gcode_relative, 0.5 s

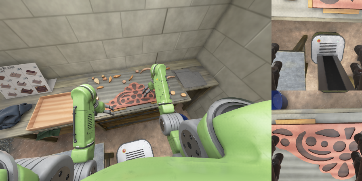R 474 -237 167, 0 0 -100, 0 100 0, 126, tips 18 -74 147, 18 74 147, -18 74 147, -18 -74 147. L 354 161 219, 0 0 -100, 0 -100 0, 126, tips 18 74 147, 18 -74 147, -18 -74 147, -18 74 147. Base. Camera 102 -15 808, 55 -12 -83, -21 -98 0

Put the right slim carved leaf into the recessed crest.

T1 G91 G1 X-3.8 Y2.3 Z2.7 A-0.1 B-0.2 C0.0 S126.1
T2 G91 G1 X-3.9 Y2.4 Z0.5 A-0.1 B-0.2 C0.0 S126.1
M100 (base) 21.9 -12.0 1.3
